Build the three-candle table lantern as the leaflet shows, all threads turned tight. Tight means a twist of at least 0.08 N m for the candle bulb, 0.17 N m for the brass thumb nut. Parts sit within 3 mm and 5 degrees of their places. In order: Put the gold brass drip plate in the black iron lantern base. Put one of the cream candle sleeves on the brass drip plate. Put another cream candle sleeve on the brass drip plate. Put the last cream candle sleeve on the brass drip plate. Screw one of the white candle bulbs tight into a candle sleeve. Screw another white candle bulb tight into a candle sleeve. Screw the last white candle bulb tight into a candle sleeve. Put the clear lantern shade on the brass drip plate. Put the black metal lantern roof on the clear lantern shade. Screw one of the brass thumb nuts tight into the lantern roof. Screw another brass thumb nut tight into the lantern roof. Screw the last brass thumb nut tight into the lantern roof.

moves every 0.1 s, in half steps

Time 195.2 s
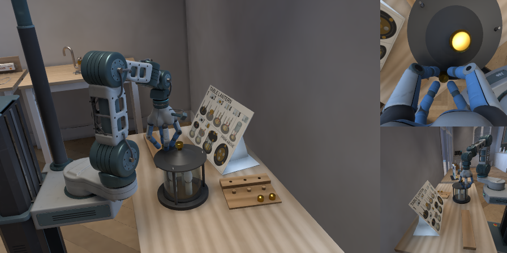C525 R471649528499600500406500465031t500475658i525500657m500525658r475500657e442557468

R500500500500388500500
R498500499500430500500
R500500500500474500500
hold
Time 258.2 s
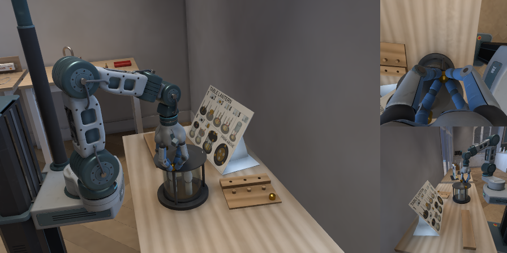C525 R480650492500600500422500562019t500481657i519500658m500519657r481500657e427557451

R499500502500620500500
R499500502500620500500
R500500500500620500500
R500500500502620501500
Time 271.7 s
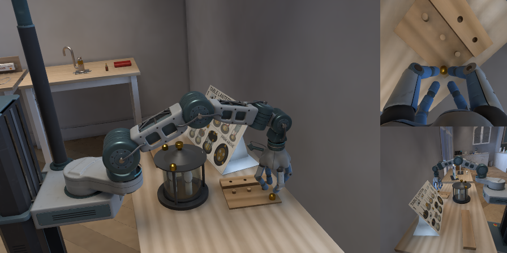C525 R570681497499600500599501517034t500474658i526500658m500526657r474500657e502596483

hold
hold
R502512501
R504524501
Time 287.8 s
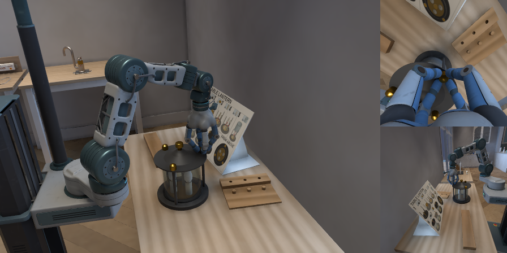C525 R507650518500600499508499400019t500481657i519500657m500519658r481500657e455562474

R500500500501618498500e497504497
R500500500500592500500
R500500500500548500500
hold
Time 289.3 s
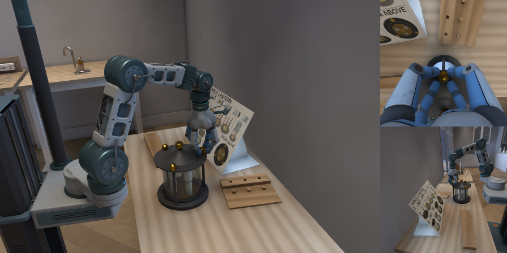C525 R507650518500600500448500415031t500475657i525500658m500525658r475500657e454563474

R500500500500428500500
R500500500500394500500
R500500500500382500500
R500500500500380500500
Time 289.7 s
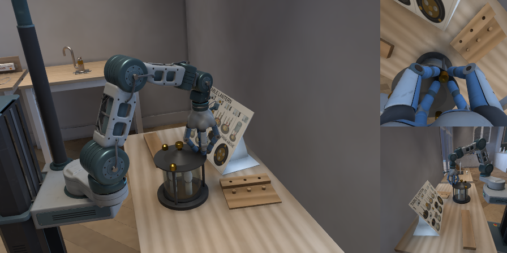C525 R507650518500600500521500402031t500475657i525500658m500525658r475500657e454562474

R500500500500380500500
R500500500499380502500
R500498500499382502500
R500500500500382500500e499506497
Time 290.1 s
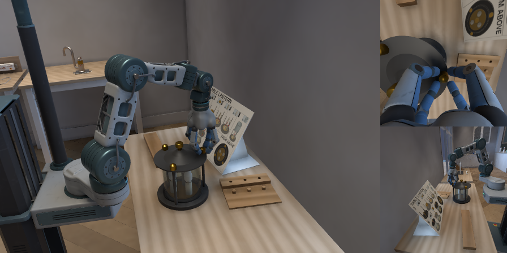C525 R507650518500600500588500453031t500475657i525500658m500525658r475500657e455562474

R498500499500380500500
R498500499500380500500
R502500501500380500500
R502500501500382500500
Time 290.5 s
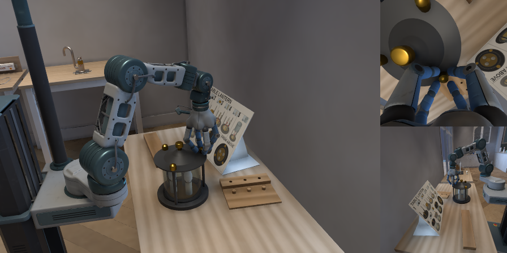C525 R507650518500600500593500538031t500475657i525500658m500525658r475500657e454563474

R500498500500382500500
R500500500500380500500
R500500500500380500500
R500500500500380500500
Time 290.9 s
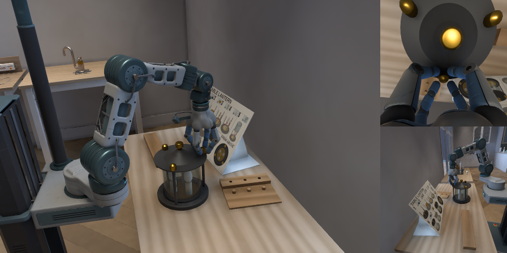C525 R507650518500600500530500595031t500475657i525500658m500525658r475500657e454562474

R500500500500382500500e499506497
R500500500500382500500
R498500499500380500500
R499500502501380498500
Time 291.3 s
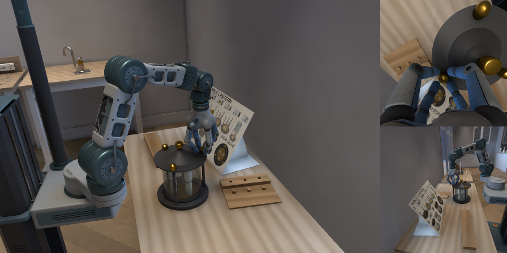C525 R507650518499600500446499584031t500475657i525500658m500525658r475500657e454563473

R500500500501380498500
R500498500500382500500
R500500500498382499500
R500500500500380500500
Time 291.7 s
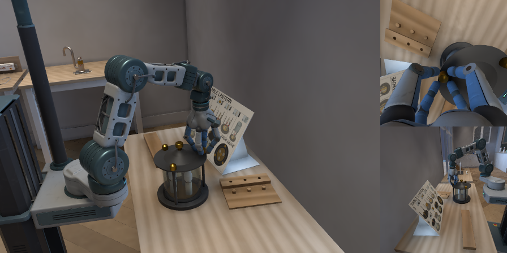C525 R507650518500600500401500513031t500475657i525500658m500525658r475500657e454563474

R500500500500380500500
R500500500500408500500e500504500
R500500500501454498500
hold
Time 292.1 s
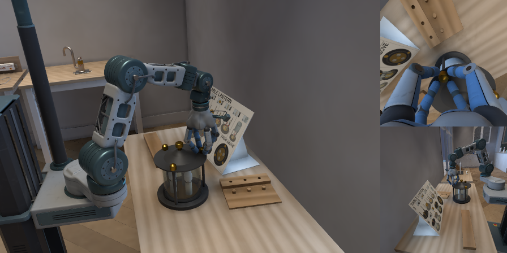C525 R507650518500600500408500461031t500475657i525500658m500525658r475500657e454563474

hold
hold
hold
R500500500t500505500i495500500m500494500r504500500
hold
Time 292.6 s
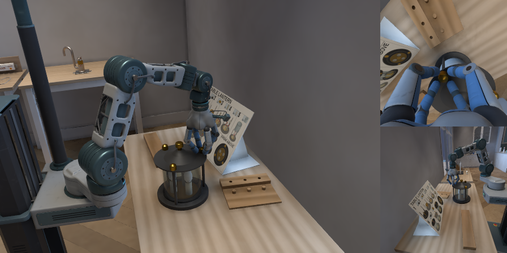C525 R507650518500600500408500461030t500476657i525500658m500525658r476500657e454563473

Rt500505500i495500500m500494500r504500500
Rt500505500i495500500m500494499r505500500
Rt500500499i495500500m500499499
Rt500502499i498500499m500497499r501500500
Rt500505498i494500497m500492497r505500498
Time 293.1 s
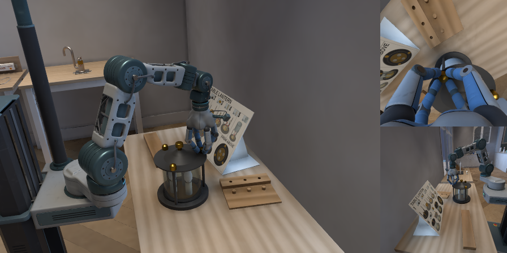C525 R507650518500600500408500461022t500480657i520500658m500520658r479500658e454563473

Rt500508497i490500495m500488495r509500495
R500500500499508502500t500509496i487500493m500486493r512500493
R500500500499548502500i488500494r512500494
R500502500500592500500r510500495
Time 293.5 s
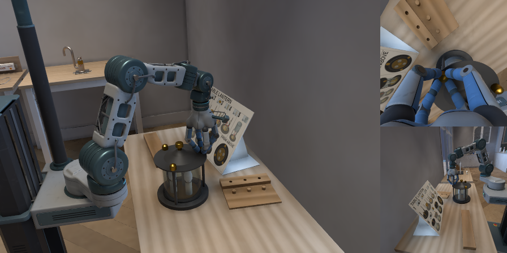C525 R507650518500600500401500484018t500481657i518500657m500518657r481500656e454563474

R500502500500614500500
R500502500500618500500
R500502500500620500500e499506497
R500500500500620500500
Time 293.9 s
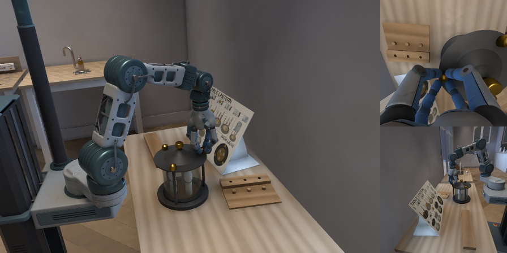C525 R507650518500600500424500565018t500481657i518500657m500518657r481500657e454563473

R500502500500620500500
R500502500499620502500
R500502500500620500500
R500502500500618500500
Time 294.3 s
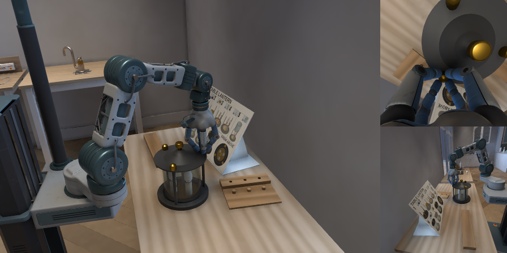C525 R507650518501600500501500600018t500481657i518500657m500518657r481500656e454563474

R501502498500618500500
R501502498500620500500
R501502498500620500500e499506497
R501502498502620501500
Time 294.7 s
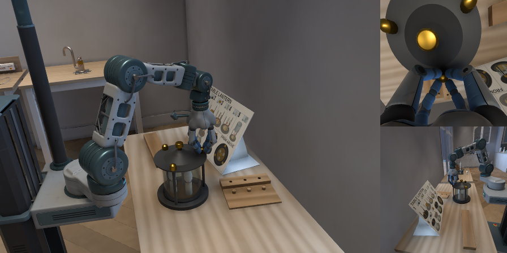C525 R507650518501600500577500564018t500481657i518500657m500518657r481500656e454563474

R499502497502620501500
R500502500499620502500
R498502499499620502500
R498502499500618500500
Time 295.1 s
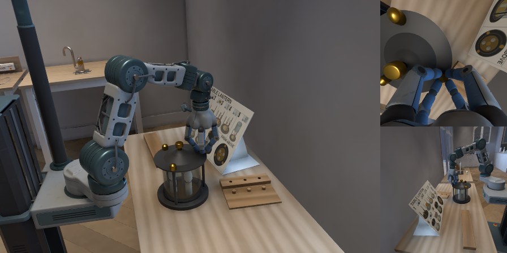C525 R507650518500600500598500482018t500481657i518500657m500518657r481500656e454563474

R498502499500618500500
R498502499500620500500
R498502499500620500500
R498502499500620500500e499506497
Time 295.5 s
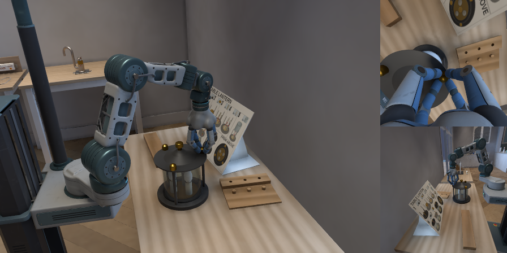C525 R507650518500600500549500413018t500481657i518500657m500518657r481500656e454562474

R498502499500618500500
R498502499500618500500
R500502500500620500500
R498502499500612500500
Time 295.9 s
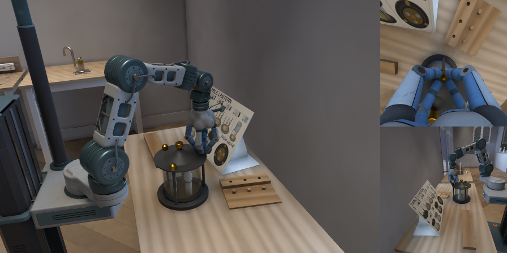C525 R507650518500600500465500406018t500481657i518500657m500518657r481500656e454563474

R498502499500570500500
R500502500500526500500
hold
R500502500500500500500
hold
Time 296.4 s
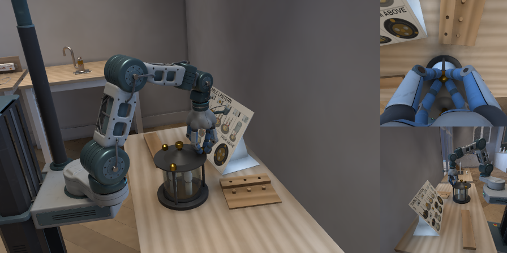C525 R507650518500600500446500416020t500480657i519500657m500519658r481500657e454562474

Rt500506498i492500496m500491496r508500497
Rt500502499i497500499m500497499r503500499
Rt500499500i501500500m500501500r499500500
Rt500497500i503500500m500503500r497500500
Rt500495500i505500500m500505500r495500500
hold
Rm500504500r498500500
Ri502500500r499500500
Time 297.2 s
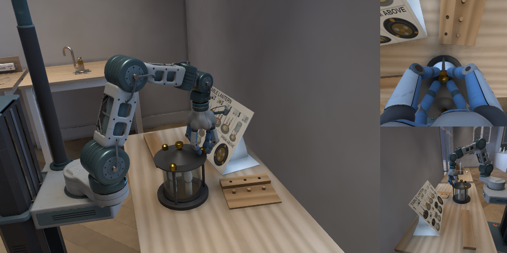C525 R507650518500600500446500416029t500476657i524500657m500524658r476500657e454562474

R500500500500492500500t500499500r499500500
R500500500500452500500i501500500m500501500
R500500500500408500500i501500500r499500501
R500500500500384500500
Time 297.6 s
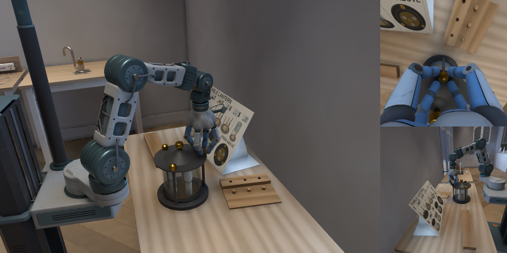C525 R507650518500600500477500403031t500475657i525500657m500525658r475500657e454562474

R500500500500380500500
R500500500500380500500e499506497
R500498500500382500500
R498498499500382500500
